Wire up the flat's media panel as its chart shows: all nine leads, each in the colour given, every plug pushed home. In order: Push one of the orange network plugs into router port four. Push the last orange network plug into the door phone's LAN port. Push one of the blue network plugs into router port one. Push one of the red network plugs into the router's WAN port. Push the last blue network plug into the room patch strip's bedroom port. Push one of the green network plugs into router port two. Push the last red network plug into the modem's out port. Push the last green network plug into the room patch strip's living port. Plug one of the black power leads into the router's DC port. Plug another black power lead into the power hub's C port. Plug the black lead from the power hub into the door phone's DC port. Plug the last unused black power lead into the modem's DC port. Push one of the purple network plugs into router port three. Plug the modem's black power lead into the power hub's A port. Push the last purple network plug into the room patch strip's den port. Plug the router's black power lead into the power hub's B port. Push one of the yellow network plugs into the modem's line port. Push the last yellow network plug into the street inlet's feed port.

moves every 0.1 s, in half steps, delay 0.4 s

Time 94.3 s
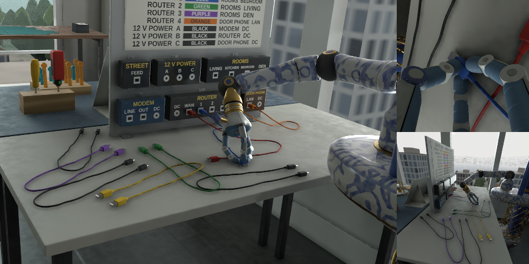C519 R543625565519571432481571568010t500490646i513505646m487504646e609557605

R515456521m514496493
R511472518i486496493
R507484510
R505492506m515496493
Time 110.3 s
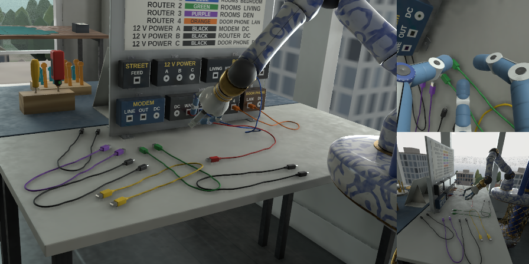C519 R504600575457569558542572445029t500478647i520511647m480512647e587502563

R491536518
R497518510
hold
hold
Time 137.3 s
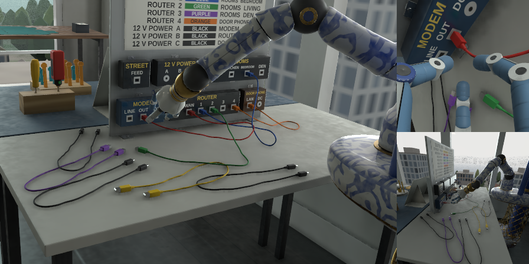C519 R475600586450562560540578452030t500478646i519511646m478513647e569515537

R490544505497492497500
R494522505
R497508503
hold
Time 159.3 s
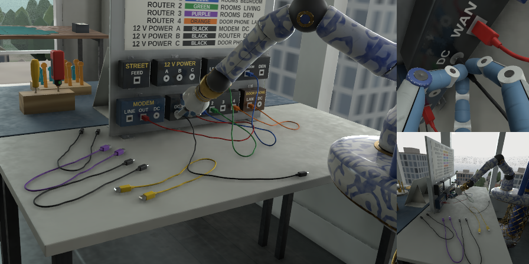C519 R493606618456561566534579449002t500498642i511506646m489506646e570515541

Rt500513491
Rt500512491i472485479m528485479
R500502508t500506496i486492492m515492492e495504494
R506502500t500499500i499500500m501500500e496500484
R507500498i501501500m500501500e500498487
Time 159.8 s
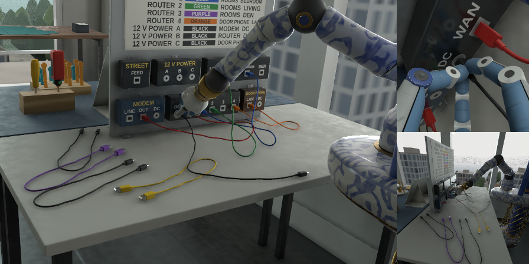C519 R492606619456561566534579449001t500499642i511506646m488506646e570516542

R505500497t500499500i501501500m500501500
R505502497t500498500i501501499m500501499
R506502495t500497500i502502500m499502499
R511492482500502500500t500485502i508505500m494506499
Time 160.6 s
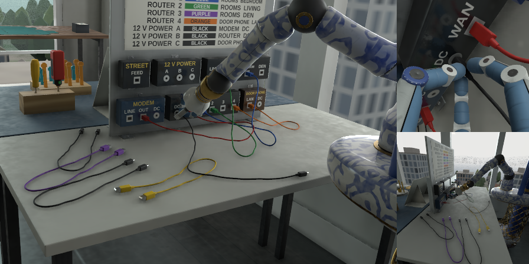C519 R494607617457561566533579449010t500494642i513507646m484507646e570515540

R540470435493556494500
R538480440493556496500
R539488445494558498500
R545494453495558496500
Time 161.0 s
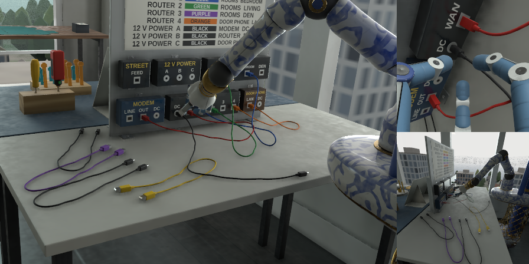C519 R501598606470562572522579442030t500478646i520511646m479512646e575507536

R550502463492556498500
R560510474494556500500
R567516484494556498500
R569520491494552498500
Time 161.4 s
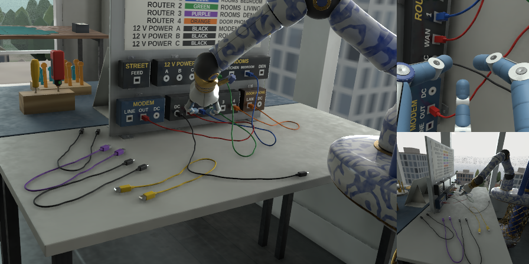C519 R511594594502566575496575434030t500477646i520511646m480512647e575506533

R568522495496546501500
R559518496498534501500
R544514498498518499500
R526508497498508499500
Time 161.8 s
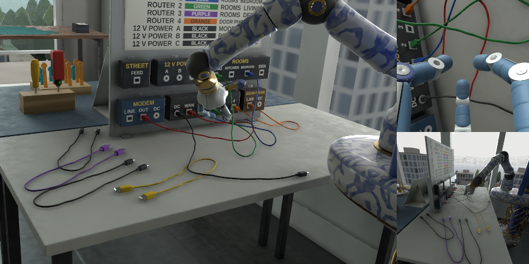C519 R525597588531569565469572438030t500477646i520511646m480512647e572509534

R511504499
hold
hold
hold
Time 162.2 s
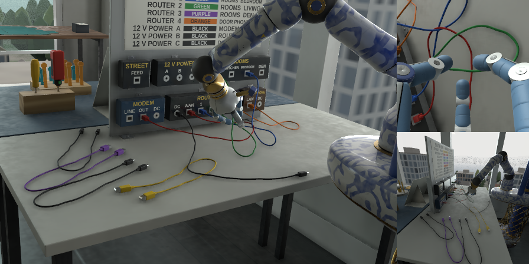C519 R537601588543571556457571444030t500477646i520511646m480512647e573509536

hold
B500504500
B499509500
B498513500
R501498498 B498517500
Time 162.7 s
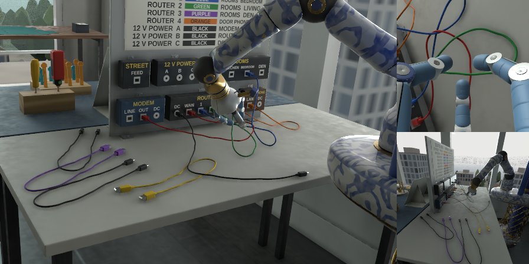C519 R538601588543571556456571444030t500477646i520511646m480512647e573509537

B497521500
B496525500
B496528501
B496531501
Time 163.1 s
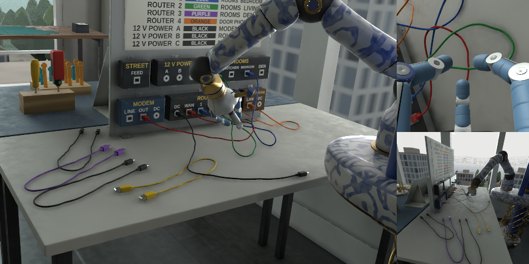C519 R535601586543571556456571444030t500477646i520511646m480512647e570509535

B496535500
B495537500
B495539500
B494541500
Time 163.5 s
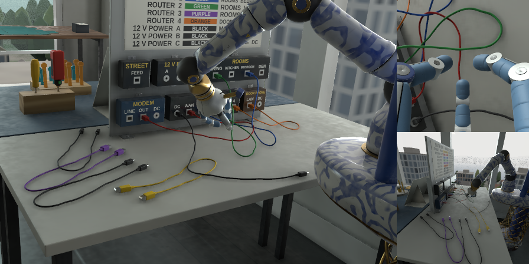C519 R526601579543571556456571444030t500477646i520511646m480512647e561508529

B494543501
B494544501
B494544500
B494544500
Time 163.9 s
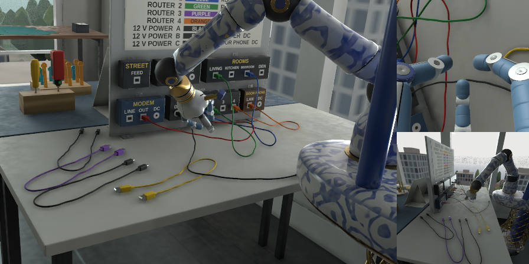C519 R512601571543571556456571444030t500477646i520511646m480512647e547509520

B494544501
B494543501
B495542500
B495541500
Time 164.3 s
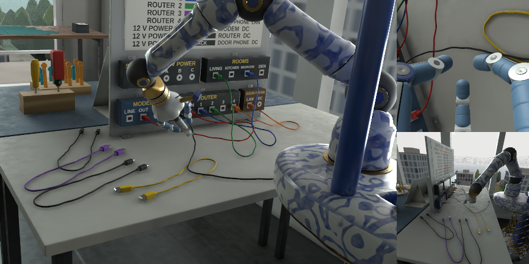C519 R495601560543571556456571444030t500477646i520511646m480512647e531508509

B495539500
B495536500
B495533501
B496530501
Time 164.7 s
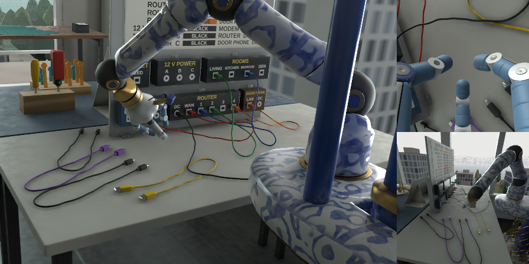C519 R478601549543571556456571444030t500477646i520511646m480512647e514509499

B497527500
B497524500
B497520500
B498516500
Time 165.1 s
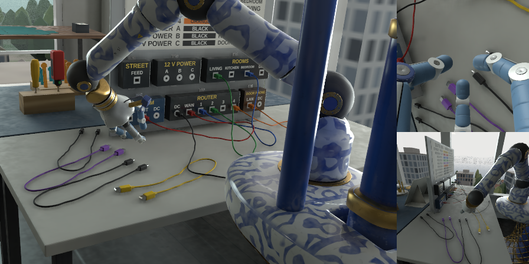C519 R464601540543571556457571444030t500477646i520511646m480512647e500509490

B498512500
B499507500
B500503500
hold
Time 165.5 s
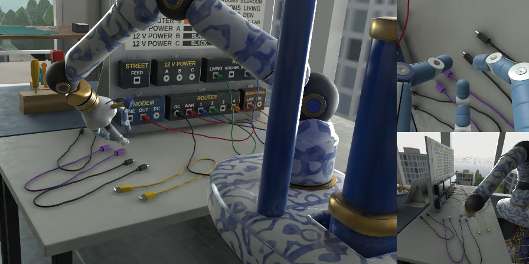C519 R455601534543571556457571444030t500477646i520511646m480512647e491509484

hold
hold
R511516512
R525536522
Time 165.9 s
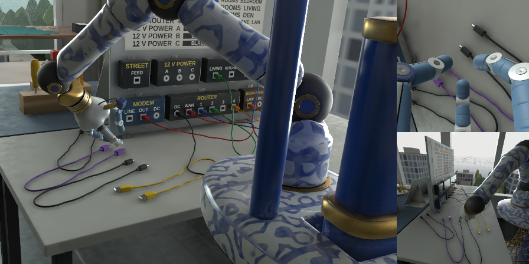C519 R452601532543571556457571444030t500477646i520511646m480512647e488509482

R533548531
R535550531500502500500
R528540525
R518528518
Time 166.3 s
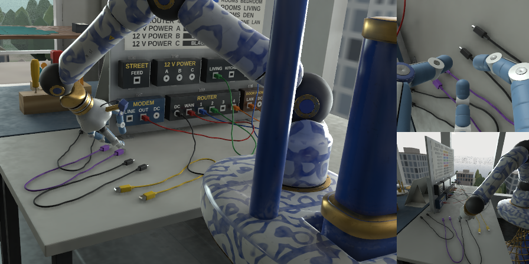C519 R454604534543571556457571444030t500477646i520511646m480512647e488509482

R510512509
hold
hold
hold
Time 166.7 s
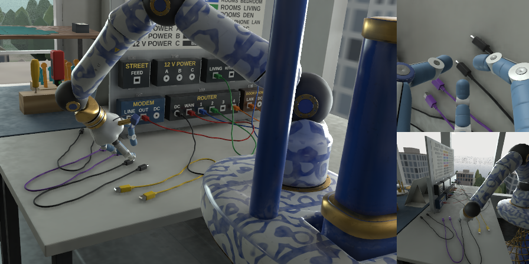C519 R460614540544570556456571445030t500477646i520511646m480512647e487512486

hold
R500500500
hold
R499500498
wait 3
R498506508500498500500
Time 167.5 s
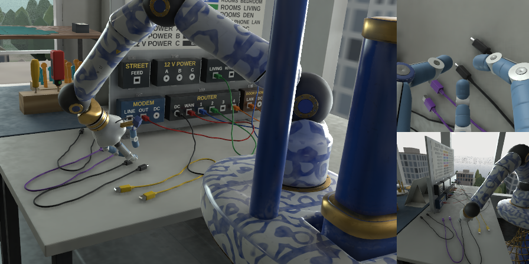C519 R461615541544571556456571445030t500477646i520511646m480512647e486512486

R494512515500496500500
R487518523500496500500
R486522527500494500500
R489524522
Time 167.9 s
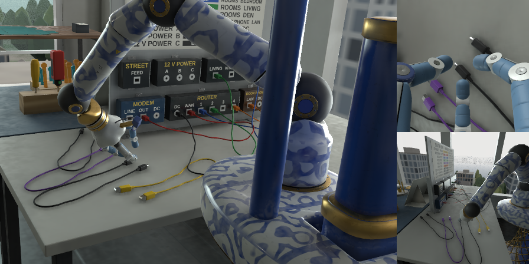C519 R461615541544571556456571444030t500477646i520511646m480512647e486513486

R492524512
R496520505
R499514502
R502512501
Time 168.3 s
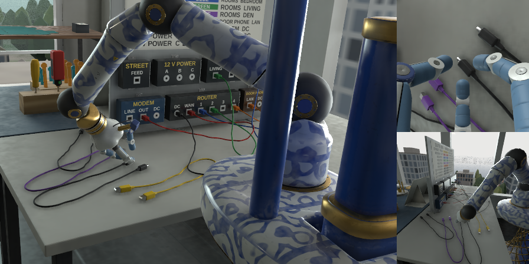C519 R458619546542570557459571443030t500477646i520511646m480512647e485517489

R500510500
hold
Ri500502501
Ri500503501m500504501
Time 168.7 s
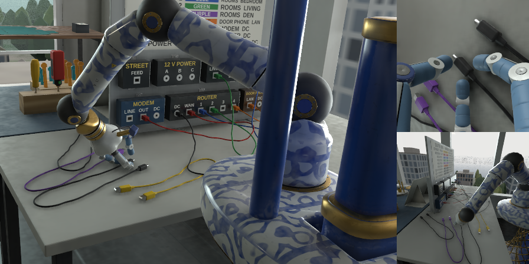C519 R457623547542571557459571443029t500477646i520511646m480511646e483521490

Rm500505501
Rt500502500i498502501m502503501
R502504501498496499500t500504500i496500501m504501501
R504506501498494499500
R504506501500496500500t500504500i496500500m505500500
R502506501t500504501i496500501m504501501
Rt500504501i496500501m504501501
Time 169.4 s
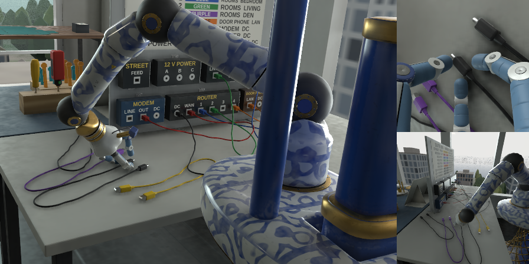C519 R457624547541571558458571443027t500478646i520509646m481508646e483521490

Rt500505500i496500501m504501501
Rt500506499i499502500m501503500
Rt500506500i500503500m500503500
Rt500505500
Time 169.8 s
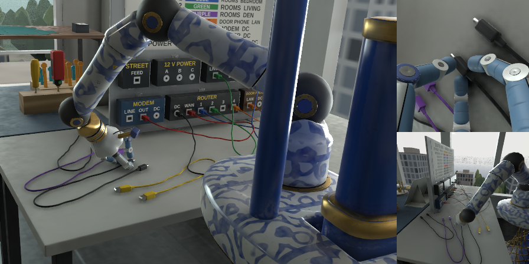C519 R457624547540571558460571442016t500483646i515506646m486505646e483521489

R502502501t500502499i495500499m505500499
R502490501t500504497i491497497m509497497
R502474501
R507452504i491496495m509496495
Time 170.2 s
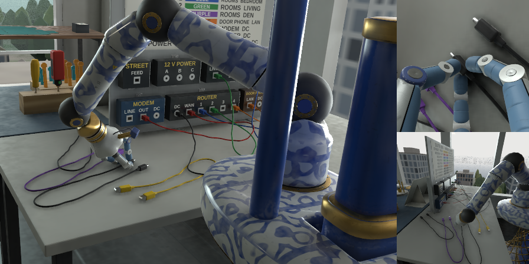C519 R457624547540571559460571442010t500489647i513505646m487505646e483521489

R510438507t500502498i489496494m511496494
R518444510t500503498i488495494m512496494
R521458513t500504498i488496494
R517470511t500505497i486495493m514496493
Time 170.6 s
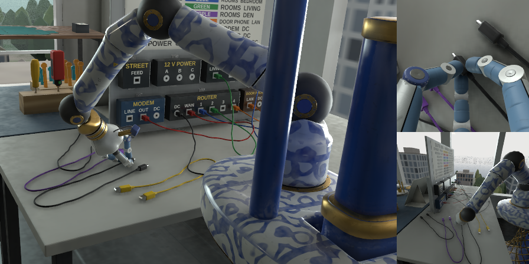C519 R457622547540571558460571441007t500492645i512505647m488505646e484519489

R512480508
R507490504t500504498
hold
Ri486496493
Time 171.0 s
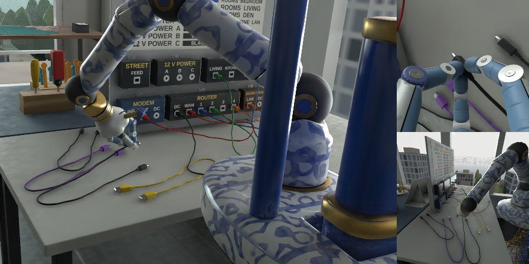C519 R461610549539571558460570441006t500492645i512504646m488504646e489509490

hold
R504498501t500505497i483495491m517495491
R518490510500496500500t500509495i479492487m522493487
R537480522501490498500t500510495i478491486m522492486e521468492
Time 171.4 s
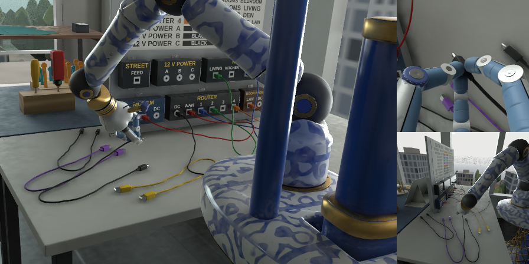C519 R463607550540571558460571441006t500493644i512504646m488504646e491507490

R559468534502482499500i477491485m523492485
R575458541504476499500t500509495i476491484m524491484
R584454546505470497500t500510494i475490483m525491483
R586454547505466497500i474490483m526491483
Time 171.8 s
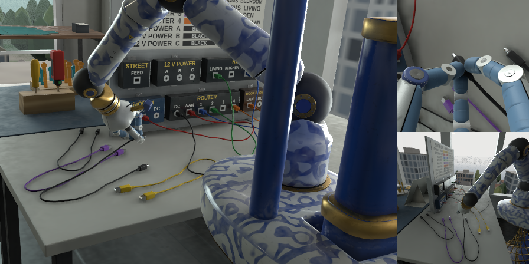C519 R466606552539571559462571441005t500494644i512504646m488504646e492505490

R586456547505462497500
R586456547505460497500
R584454546506460500500
R584454546506458500500
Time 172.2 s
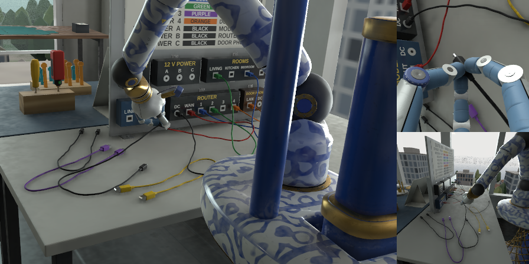C519 R482597562526568568475573436004t500494644i512504646m489504645e502493488

R584458548506458500500
R578460546506460500500t500509495i474491483m526492483e610468531
R552470536504470499500e587480524
R529480528504480501500
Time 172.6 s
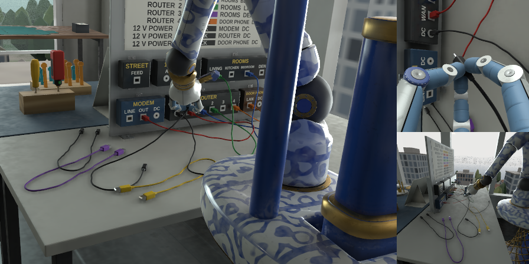C519 R501587573505565576496576435004t500494644i511504646m489504645e519481486

R517486522504486501500i473491482m527492482
R517488522502488501500e537496515
R518488522502486501500i473492482e551498519
R520486525502486501500t500508495e553498518
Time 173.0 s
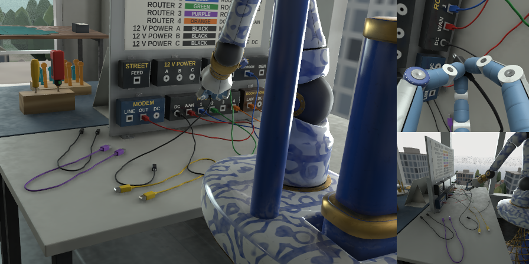C519 R515580581486563576512578438004t500494644i511504646m489504645e540474492

R514486529501486502500i474492483m527493483e556502523
R508486544501484502500e558508536
R502486557503482503500t500508496e560514545
R496488561503480503500e560520551
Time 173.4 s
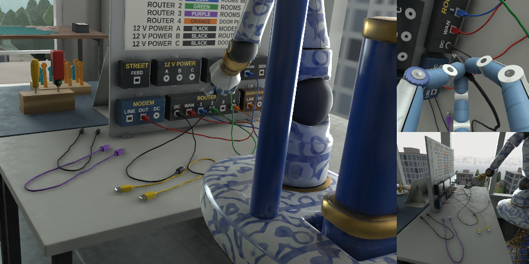C519 R519578586478562576519579441004t500494644i511504646m489504645e549473495

R480494573503478503500t500507496e564534567
R462500585505478504500i473492482e563548583
R455502581504484501500e541550579
R459504569502490501500t500507496m527493482e513540562
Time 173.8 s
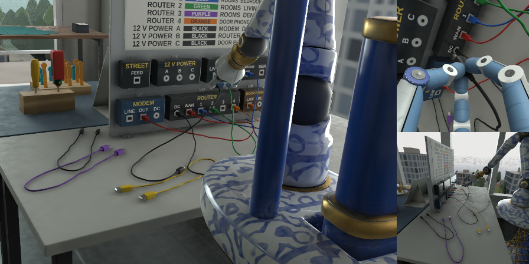C519 R520575596469561573525579445004t500494644i511504646m489504646e561474502

R469504549e497530545
R480504534e495520530
R489502517t500506497
hold
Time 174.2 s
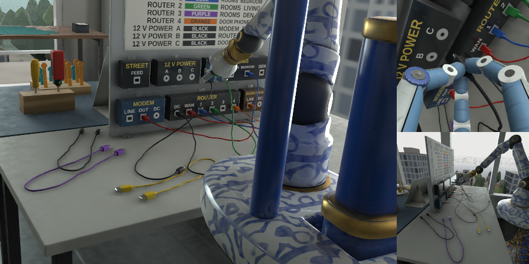C519 R512575613458559569532580450004t500494644i511505646m489504646e572483517

hold
hold
R499502502
R498504506t500506497m528493482
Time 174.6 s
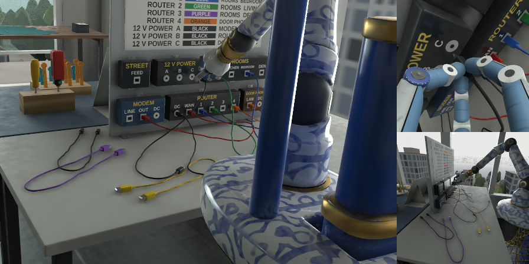C519 R508575619457559568533581451004t500494644i511504646m489504645e571488524

R498506508502498501500
R498506508
R498504506500498500500t500505497i472493481
R499504504
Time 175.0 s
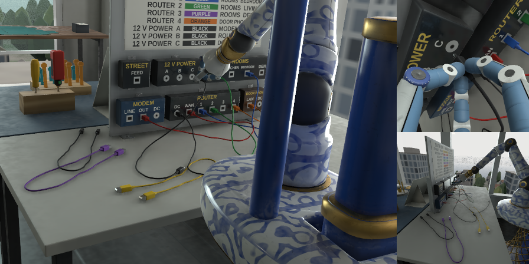C519 R508576620457559569532581451004t500494644i511504646m489504645e571488524

hold
hold
Rt500505498m528494481
hold
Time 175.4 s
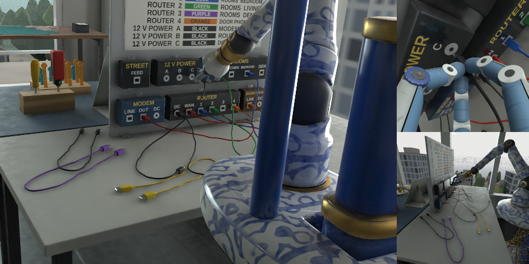C519 R507577621456559568533581452004t500494644i511505646m489504646e572490526

Rt500504498
R497500503497496497500
R496500507493494496500
R496500507494496498500
R496498507
